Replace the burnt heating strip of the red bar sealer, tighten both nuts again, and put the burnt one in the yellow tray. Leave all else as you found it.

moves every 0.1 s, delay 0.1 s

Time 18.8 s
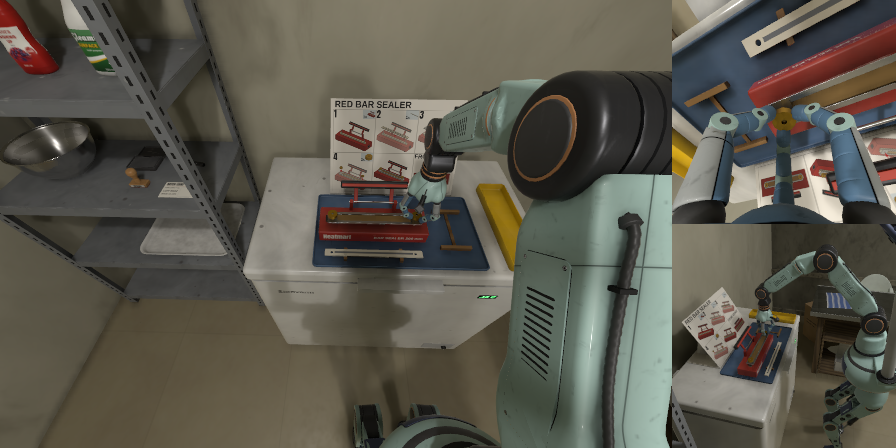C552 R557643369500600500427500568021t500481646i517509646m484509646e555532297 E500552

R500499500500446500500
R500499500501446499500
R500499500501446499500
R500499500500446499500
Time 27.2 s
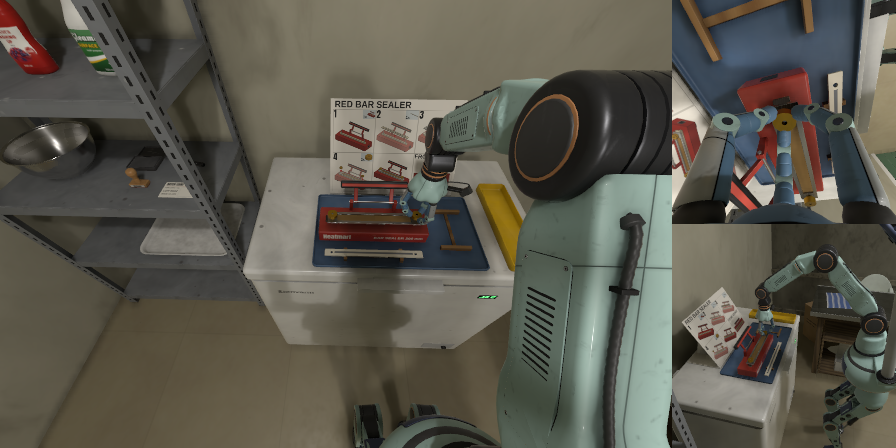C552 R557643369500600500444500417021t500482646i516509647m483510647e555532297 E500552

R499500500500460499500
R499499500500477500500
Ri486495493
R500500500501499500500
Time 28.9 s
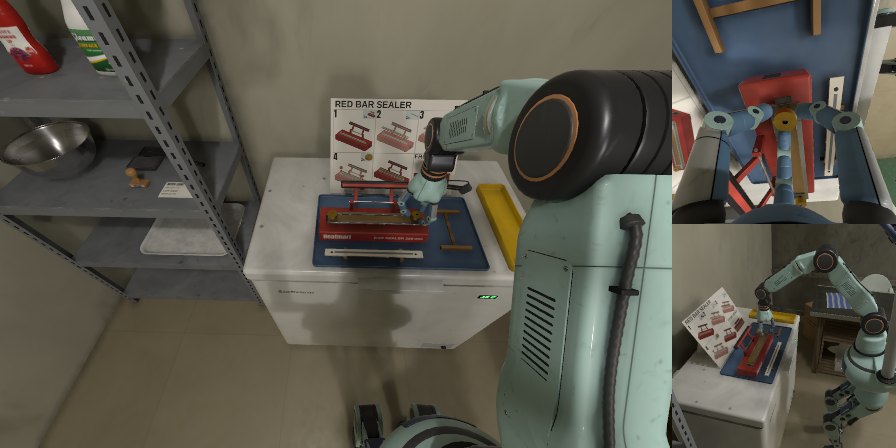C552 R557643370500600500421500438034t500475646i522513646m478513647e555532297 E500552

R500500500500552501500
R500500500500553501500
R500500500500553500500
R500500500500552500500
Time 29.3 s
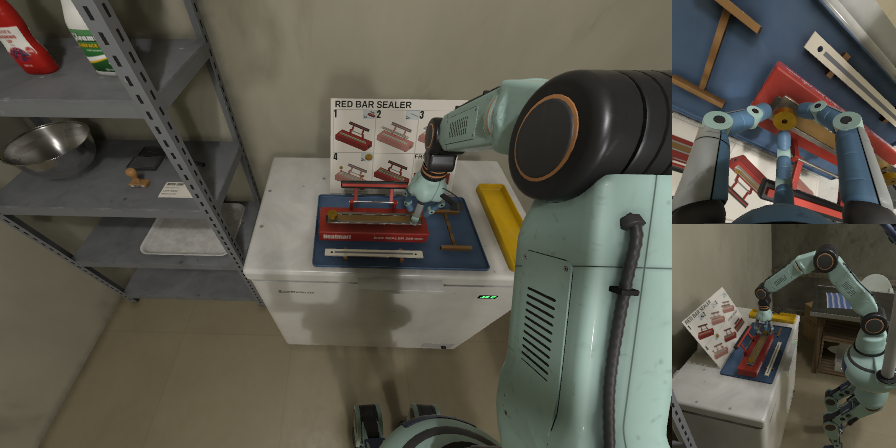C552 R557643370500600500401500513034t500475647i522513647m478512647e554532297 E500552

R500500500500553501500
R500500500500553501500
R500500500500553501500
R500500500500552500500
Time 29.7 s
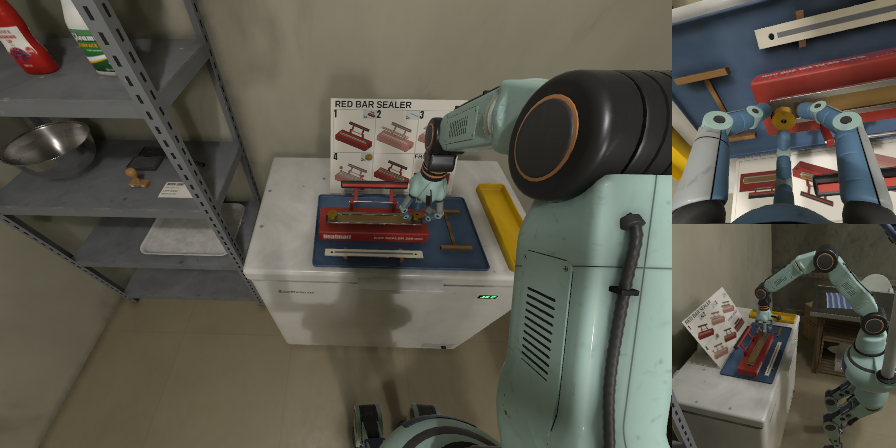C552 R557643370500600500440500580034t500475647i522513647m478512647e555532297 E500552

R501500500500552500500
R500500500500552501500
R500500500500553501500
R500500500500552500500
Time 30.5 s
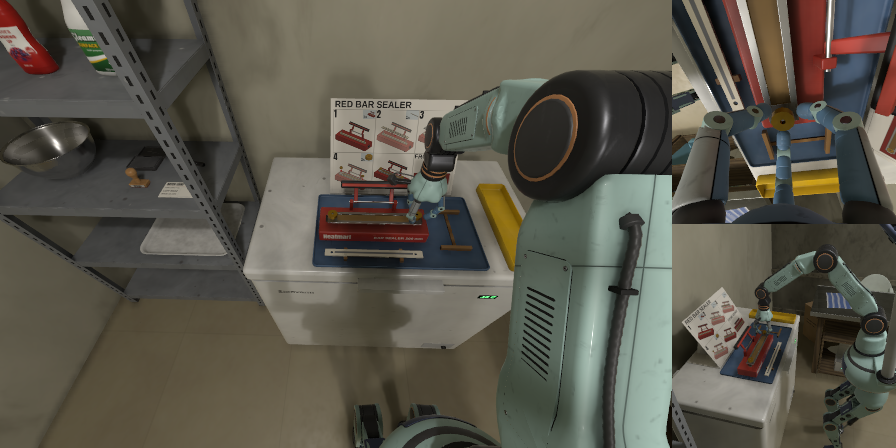C552 R557643370500600500572500569034t500475647i522513647m478512647e555532297 E500552

hold
hold
R500500500500499500500t500505500i495497500m506497500
R499500500500498500500
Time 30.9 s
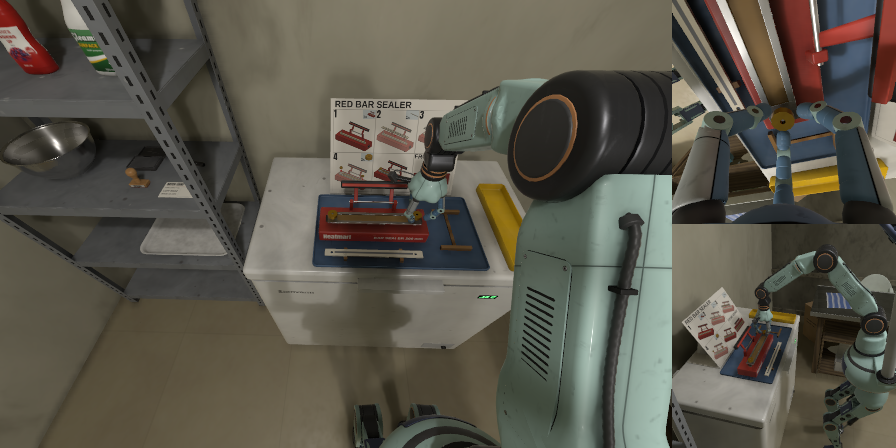C552 R557643370500600500574500567032t500476647i521512647m479512647e555532297 E500552

R499500500500496500500t500505500i495497500m506497499
R500500500500493500500t500500499i495497500m506497500
R500500500500483500500t500499500i495497500m501499499
R500500500500472500500t500502499i499499499m503499498
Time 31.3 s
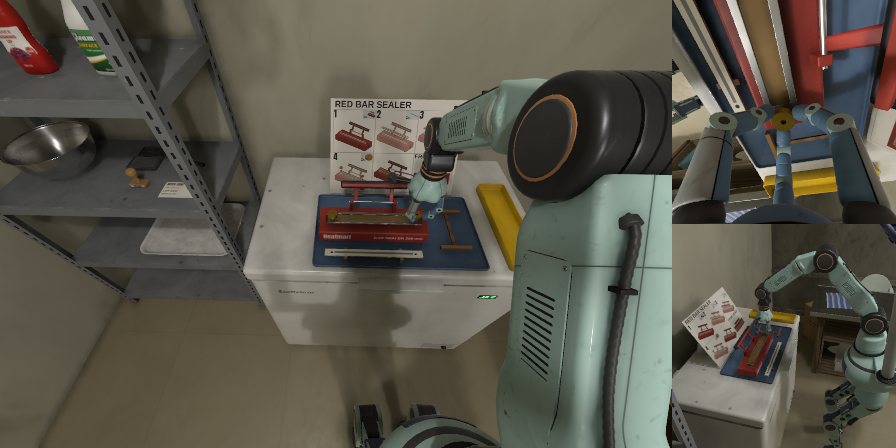C552 R557643370500600500563500577024t500478647i516510648m482509648e554532297 E500552

R500500500500461500500t500506499i495497497m507497497
R500500500500454500500t500508497i492494495m511495495
R500500500500450500500
R500500500500450500500t500508497i491493495m510494495
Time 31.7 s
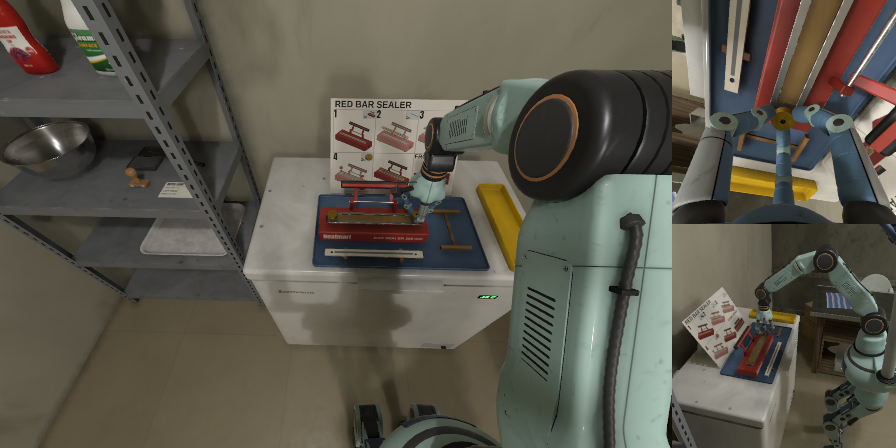C552 R557643370500600500503500600022t500480646i515510647m484509647e555532297 E500552

R500500500500449499500t500508497i490492495m511494495
R500499500500449499500t500509496i489492494
R500499500500450500500
R501500500500450500500i490492494
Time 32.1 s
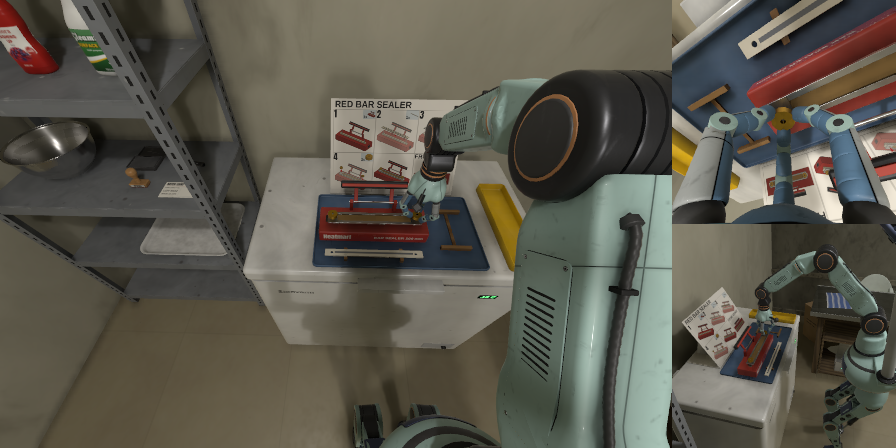C552 R557643370500600500432500574021t500480646i515510647m484509647e555532297 E500552

R501499500500450499500m511493494
R500499500500449499500
R501499500500450500500
R501500500500450500500
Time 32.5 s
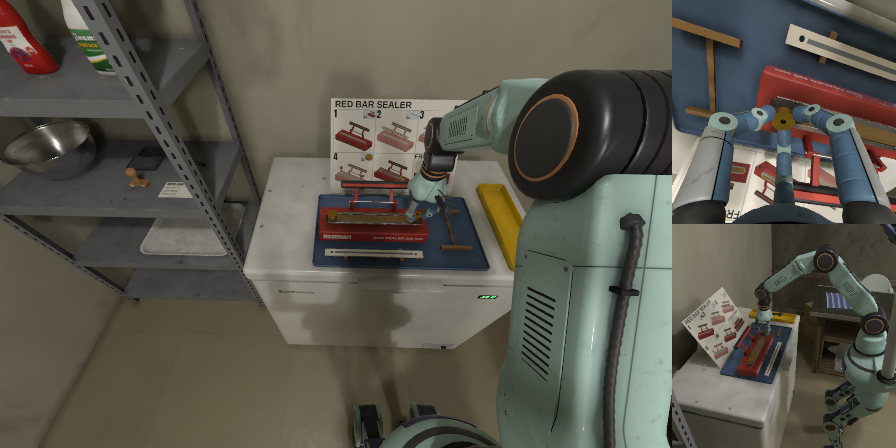C552 R557642369500600500400500507021t500480646i515510646m485509646e555532297 E500552

R501500500500449499500
R501500500500450499500
R501500500500450499500
R501500501500449500500
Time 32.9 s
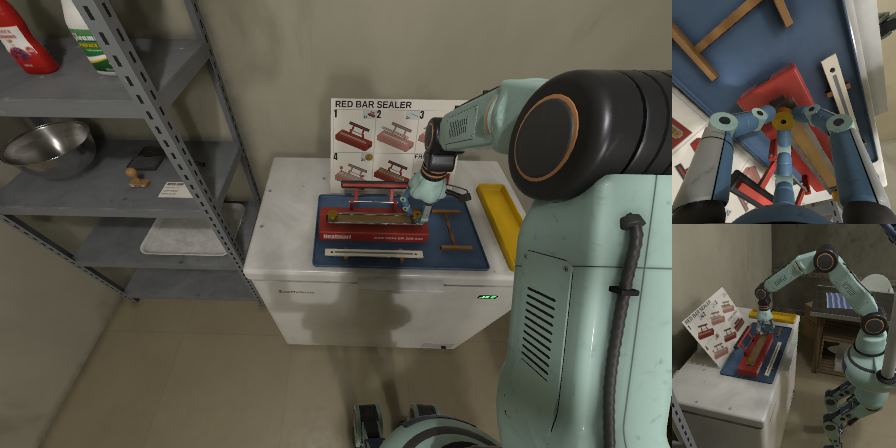C552 R557643369500600500423500436021t500481646i515510646m484509646e555532297 E500552

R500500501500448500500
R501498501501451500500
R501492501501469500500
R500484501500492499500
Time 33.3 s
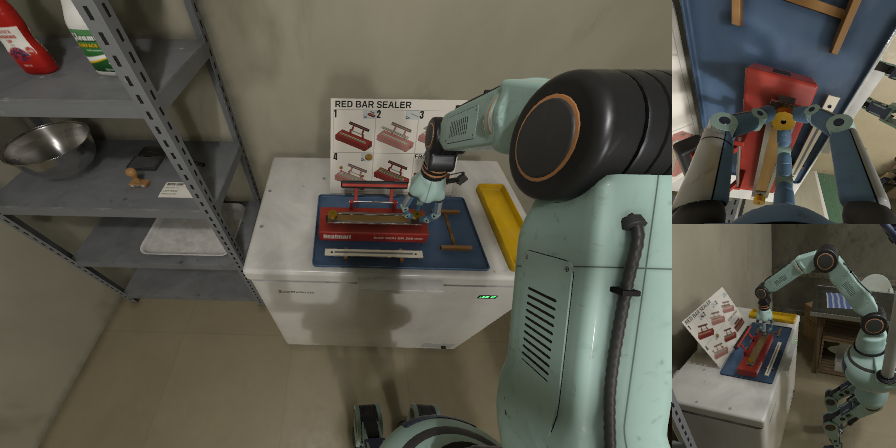C552 R557641369500600500478500402021t500481646i515510646m484509646e555531296 E500552

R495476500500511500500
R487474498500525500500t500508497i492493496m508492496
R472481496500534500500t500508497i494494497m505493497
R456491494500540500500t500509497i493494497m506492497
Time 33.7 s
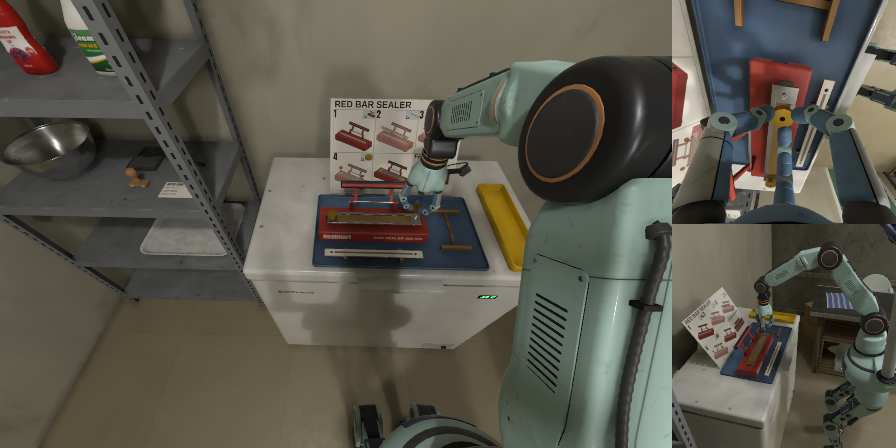C552 R550632369500600500449500414009t500485644i510506644m489504644e552527292 E500552

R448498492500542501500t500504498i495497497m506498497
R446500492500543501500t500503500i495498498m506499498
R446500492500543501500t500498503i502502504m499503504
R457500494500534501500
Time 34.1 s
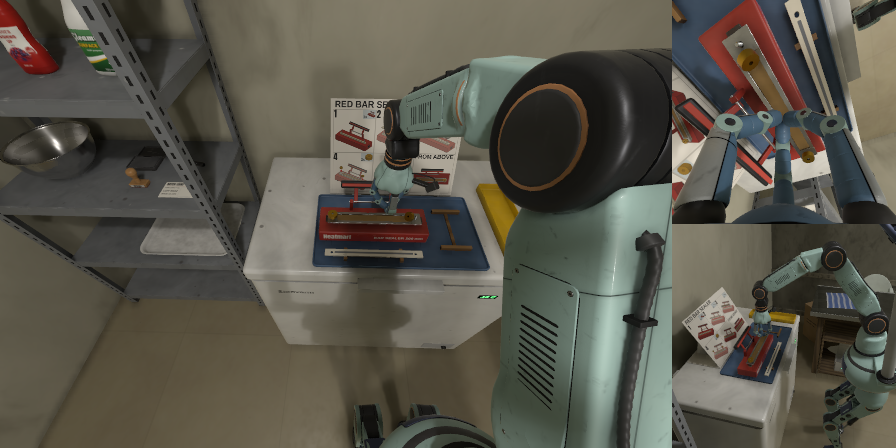C552 R527631365501600500408501462002t500489644i507504643m493503643e543526290 E500552

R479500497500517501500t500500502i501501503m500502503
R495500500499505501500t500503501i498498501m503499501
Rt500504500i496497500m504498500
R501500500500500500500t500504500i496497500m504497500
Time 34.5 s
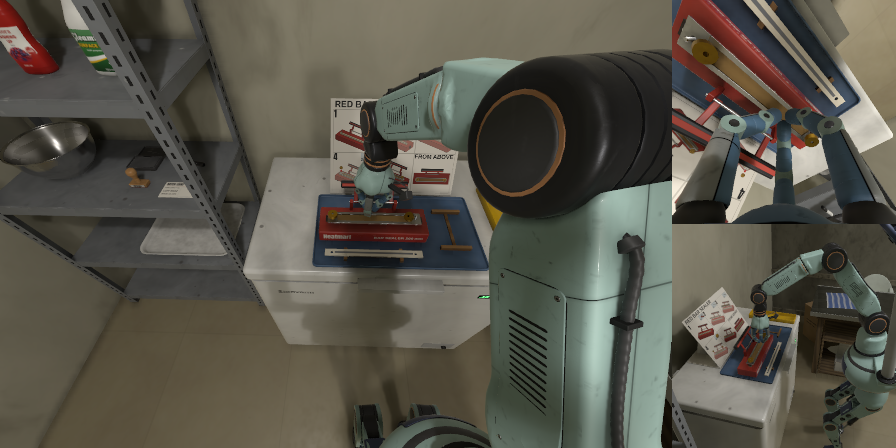C552 R522631364500600500403500477002t500489646i508504647m493504647e541527290 E500552

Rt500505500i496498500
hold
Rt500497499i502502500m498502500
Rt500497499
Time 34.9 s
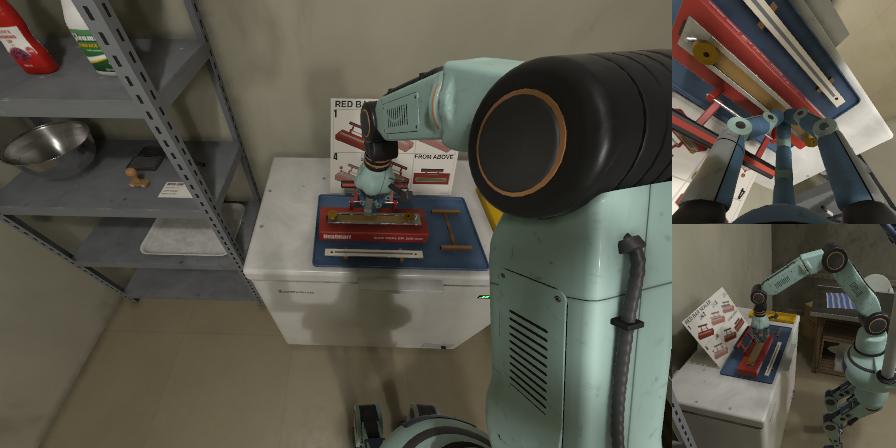C552 R522631364500600500403500476001t500491647i507504648m493504648e541527290 E500552

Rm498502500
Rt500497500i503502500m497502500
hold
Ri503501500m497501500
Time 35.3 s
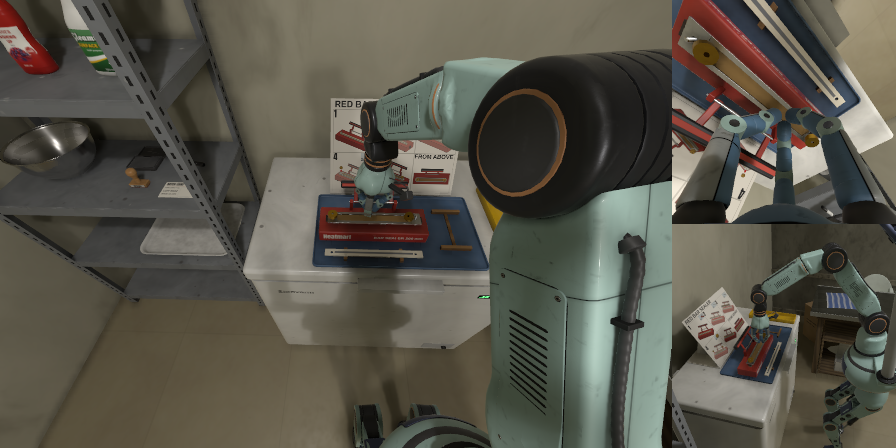C552 R522631364500600500403500476008t500487646i510506648m490506648e541527290 E500552

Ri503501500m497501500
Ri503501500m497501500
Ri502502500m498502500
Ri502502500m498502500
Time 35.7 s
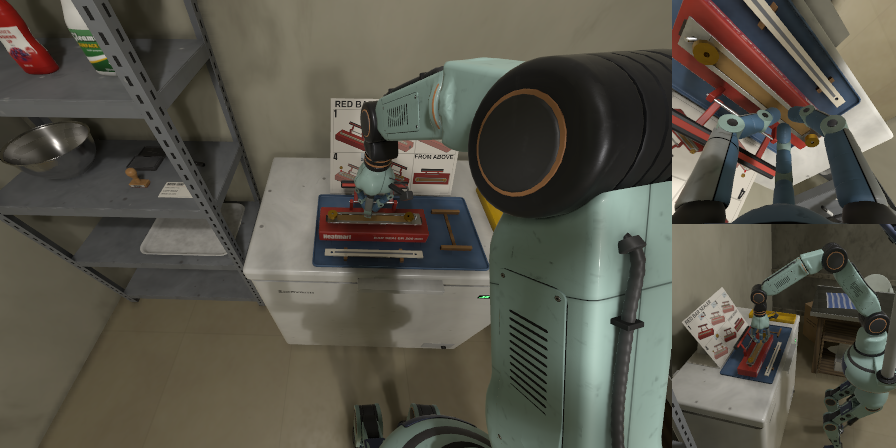C552 R522631364500600500403500476013t500486646i513508647m487508648e541527290 E500552

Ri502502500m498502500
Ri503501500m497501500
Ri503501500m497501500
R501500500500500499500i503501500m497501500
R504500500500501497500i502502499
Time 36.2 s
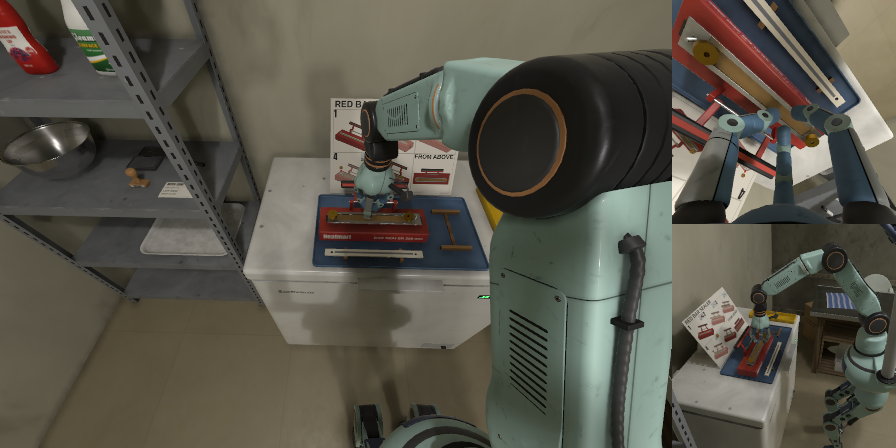C552 R522631364501600500403501476018t500486646i517509647m484509648e541527290 E500552

R508501501501502494500i502502499m498502499
R512502501502502491500i502502499m498502499
R515503501502503489500i503501499m498502499
R518503501502503487500i503501499m497501499
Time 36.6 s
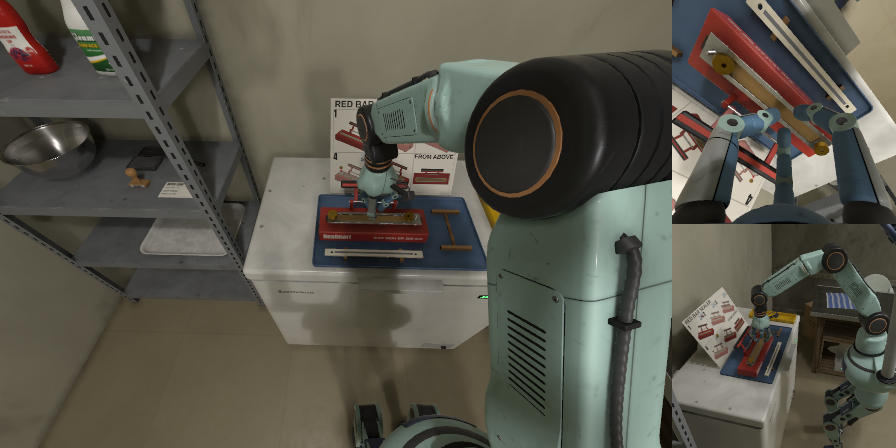C552 R528632365513599502403513480022t500486646i519511646m482511647e540527290 E500552

R519503501502503486500i503502500m497501499
R519503502503504486500i504502501m497502500
R519503502503504486500i504503501m496502500
R519502501503503485500i504502501m496503501
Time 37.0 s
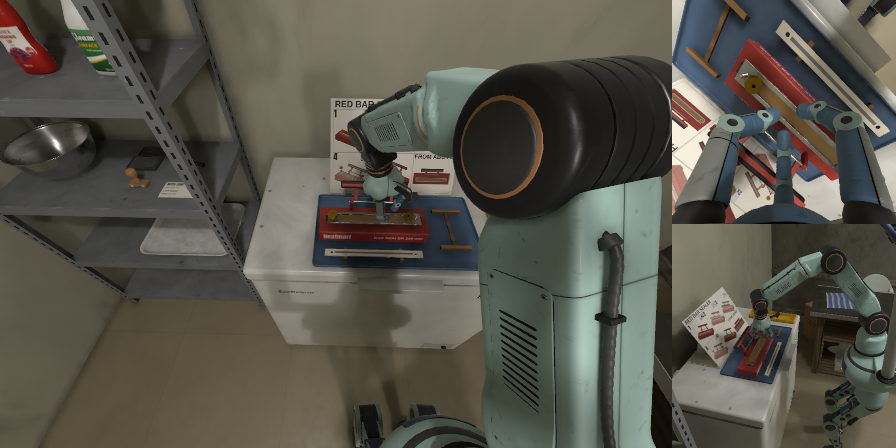C552 R537633365533594505407534486027t500486646i523513646m478513646e538529291 E500552

R518503501503503485500i503502500m496502500
R518504502503503486500
R517505503504502487500m498501500
R515508504503501488500
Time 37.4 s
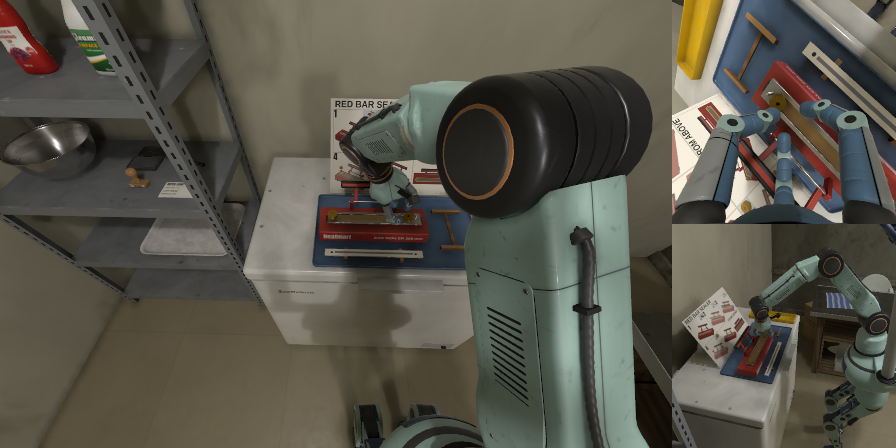C552 R545634366552585508416553492032t500486646i525515646m475515646e536531294 E500552

R511510505502501490500
R507508505501501493500
R505506504501500495500
hold
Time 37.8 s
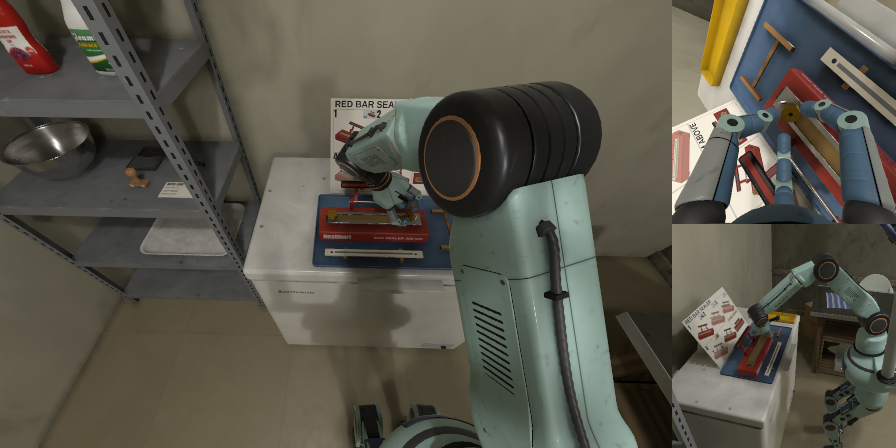C552 R549637369562578509422563494032t500486646i526515646m474515646e534536297 E500552

R500501500500500499500
R500500500
hold
hold
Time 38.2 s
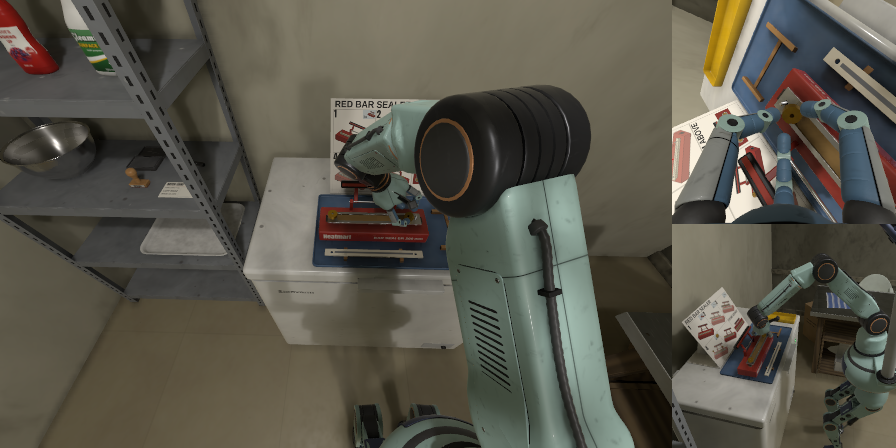C552 R550638369563577509423563494033t500486646i526515646m474515646e534536298 E500552

R503504500
R506509501
R508510502
R507509502
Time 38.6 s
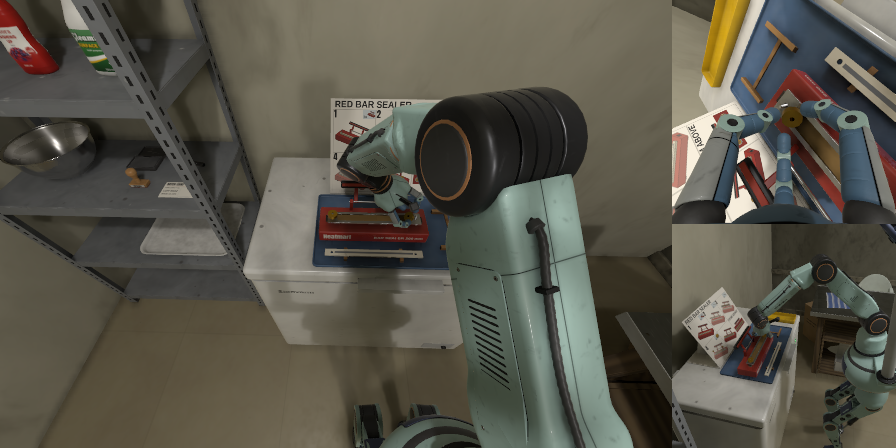C552 R552640369563577509423563494033t500486646i526515646m474515646e535537299 E500552

R504506501
R501502500
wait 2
Rt500504500i497498501m504498501
hold
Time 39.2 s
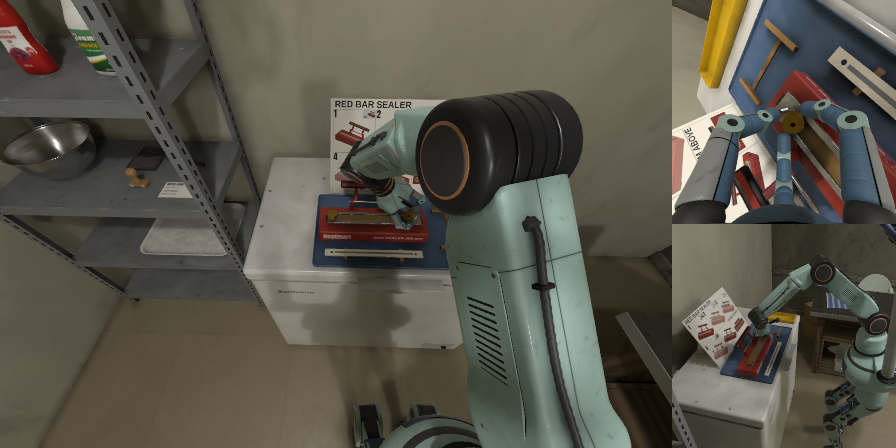C552 R553642369563577509423563494031t500487646i525515647m475515647e535538300 E500552

Ri497498501
Ri496498500m504498500
Ri495497500m504497500
Rm505497500
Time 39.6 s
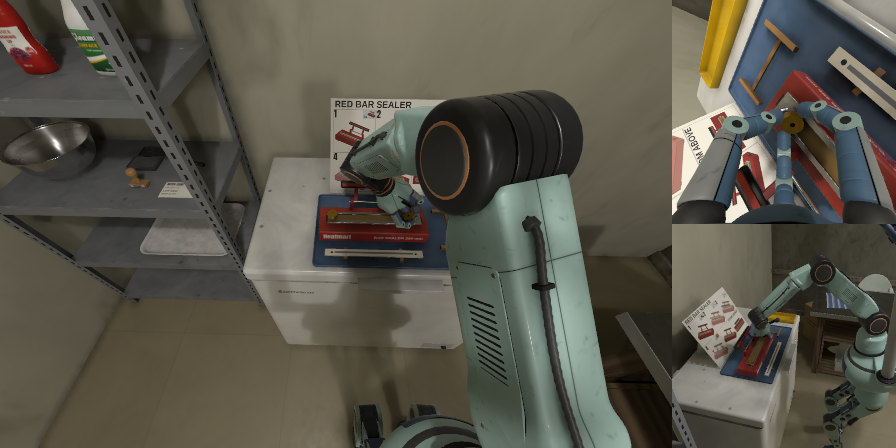C552 R553642369563577509423563494023t500490646i522512648m479512647e535538300 E500552

Ri495498500
Ri494497499m505498500
Ri494497498m506498499
Ri492496497m507498498
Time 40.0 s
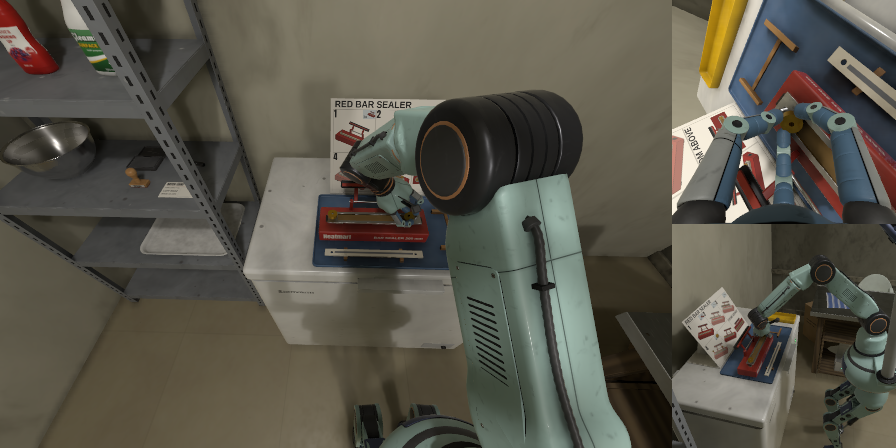C552 R553642369563577509423563494020t500490646i519510648m480510649e535538300 E500552

Ri491497496m509497496
Rm510498497
Ri490498496m510499496
R500497500t500501500i490499496
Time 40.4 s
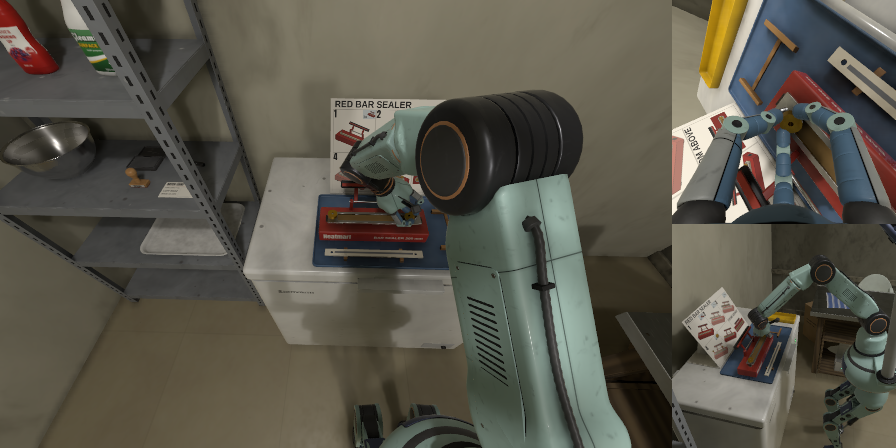C552 R553642369563577509423563494019t500490647i518509647m481510648e535538300 E500552

R499493500
R498491500
R498492500
R499493500
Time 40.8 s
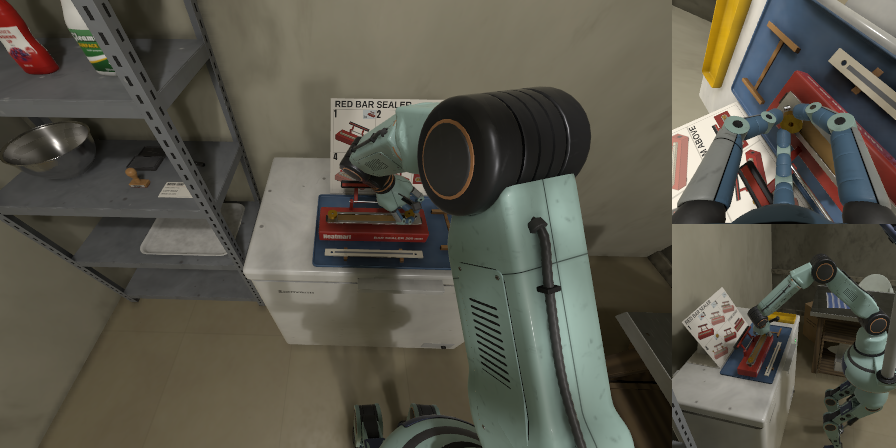C552 R552639369563577509423563494019t500490647i518510647m481510648e535536299 E500552

R499493500
hold
hold
R500500500
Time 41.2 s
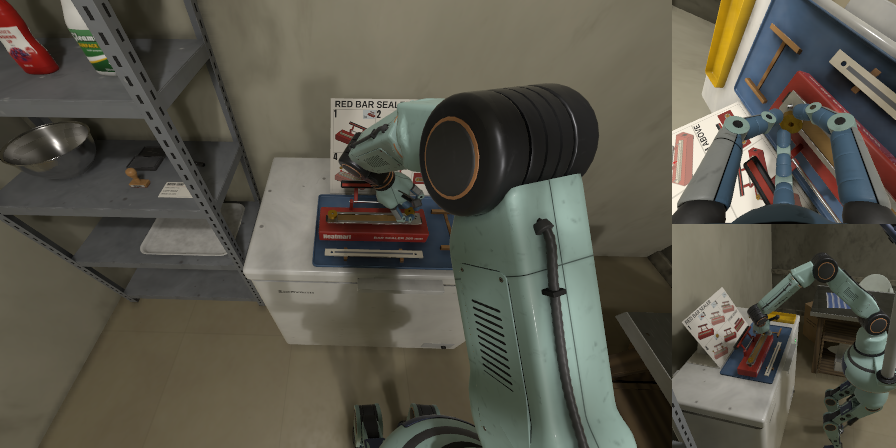C552 R552637369563577509423563494019t500490647i518510647m481510648e535536298 E500552

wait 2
R494493499500501500500
R487487498501502501500
R479483496503505503500
R471484494505508505500
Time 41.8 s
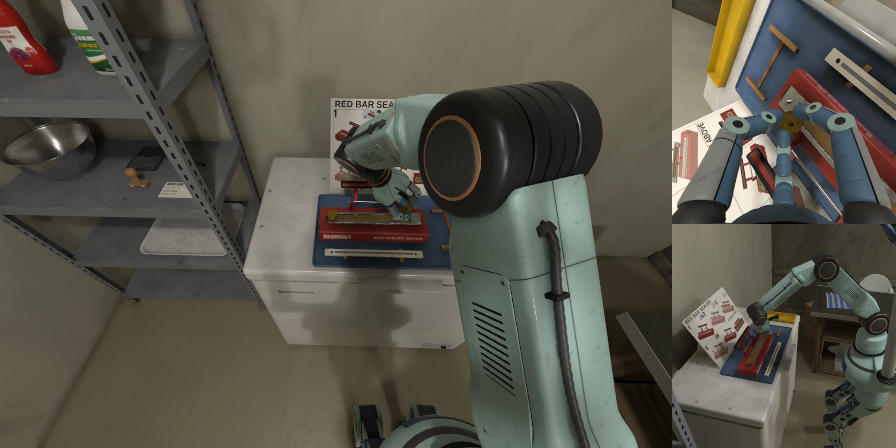C552 R546632368561579508421562498019t500490647i518510647m481510648e534534296 E500552

R466490493506512507500
R464496494507514508500
R463500494507515508500
R463501494507515508500
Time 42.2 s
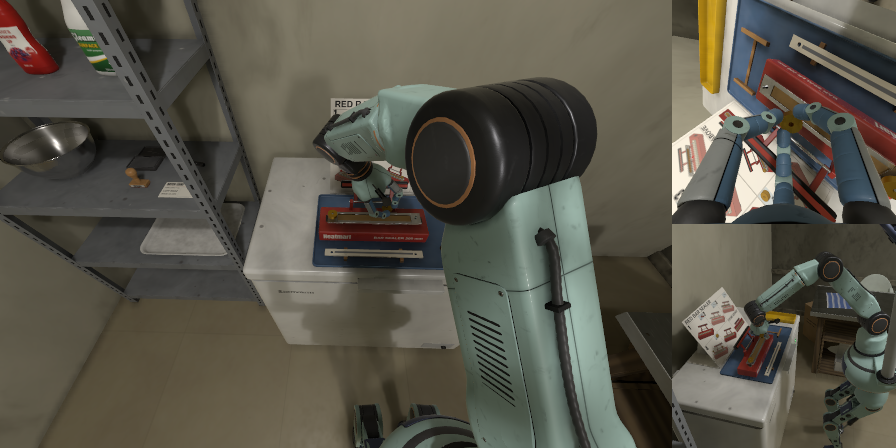C552 R531630365554584505417552520019t500490647i518510647m481510648e530533294 E500552

R464500493506515508500
R464500494506515508500
R463500494506515508500
R464500494505515507500
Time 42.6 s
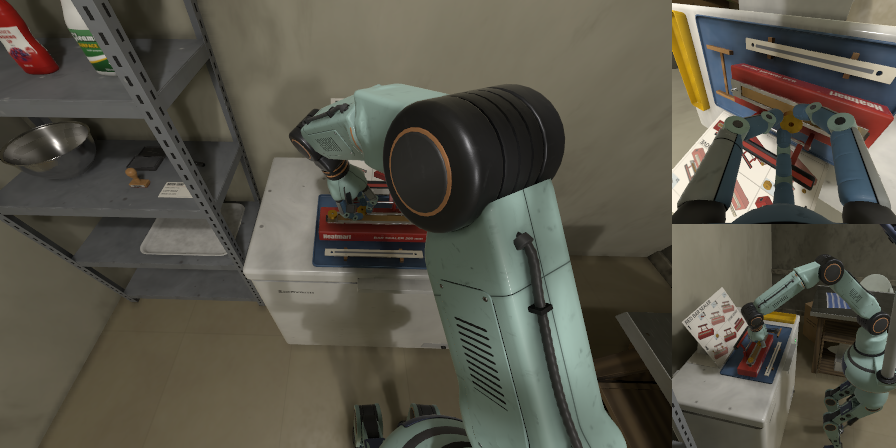C552 R514630362545589502419539544019t500490647i518510647m481510648e525535293 E500552

R464500494505516507500
R464501494504516508500
R464500494504516507500
R463500493504517507500
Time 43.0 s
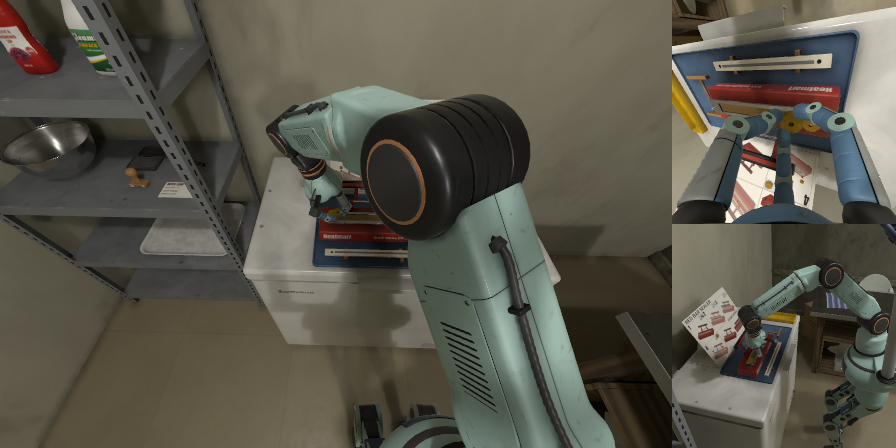C552 R498630359535593499429528565019t500490647i518510647m481510648e520537293 E500552

R464500493503517507500
R464500494503516507500
R464501494502516507500
R464501494502517507500
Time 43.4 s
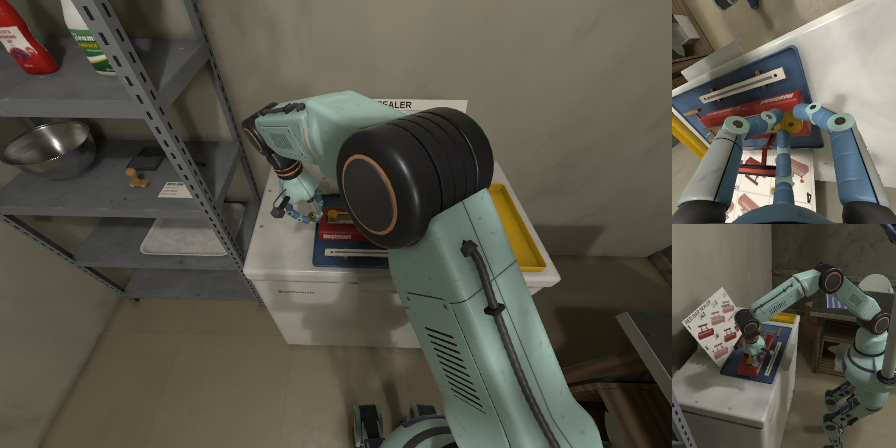C552 R482630356525597495446518582019t500490647i518510647m481510648e515540293 E500552

R468505495501517506500
R473511495501516506500
R479518496501516506500
R486525498500516505500
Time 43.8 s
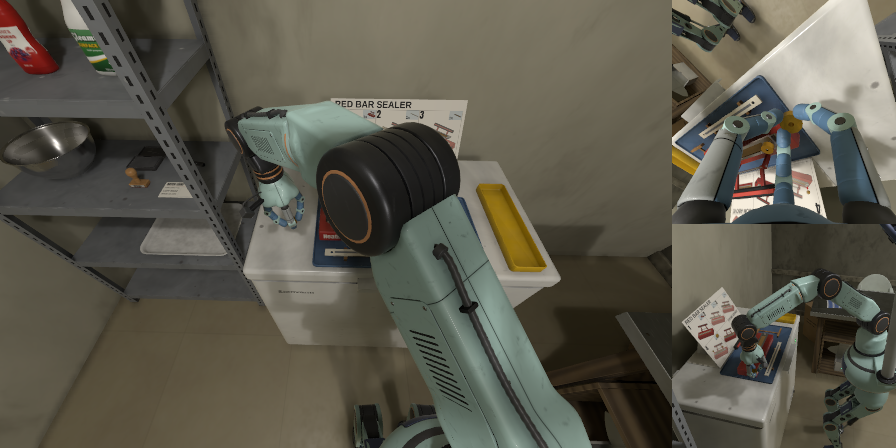C552 R469635354515598492467513594019t500490647i518510647m481510648e511544295 E500552

R492532499500515505500
R496538500500514505500
R499537500499513505500
R500535500499512504500
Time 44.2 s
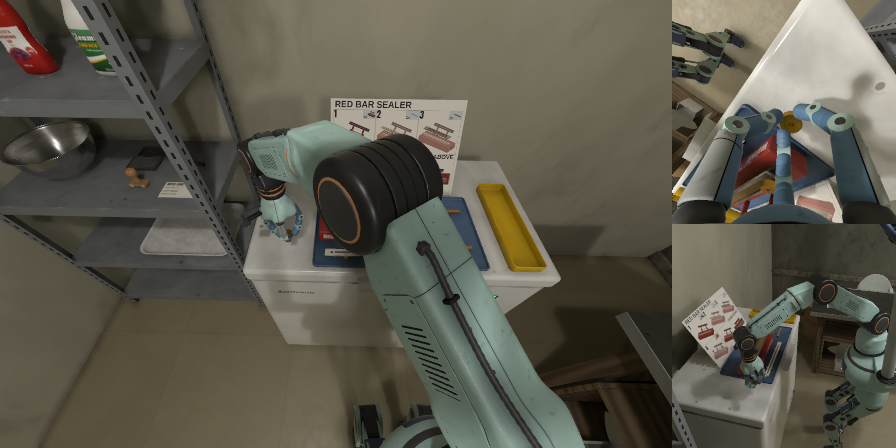C552 R466651353507599488488512598019t500490647i518510647m481510648e510550298 E500552

R500526501500509503500
R500517501500506502500
R501508500500503501500
hold
